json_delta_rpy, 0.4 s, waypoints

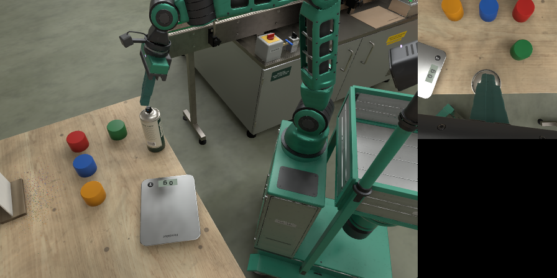R 779 214 221, 27 20 -94, 60 -80 0, 0. Camera 397 792 800, 20 -63 -75, -96 -30 0

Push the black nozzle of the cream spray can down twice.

{"arm": {"position": {"x": 0.0, "y": -0.5, "z": -4.4}}}
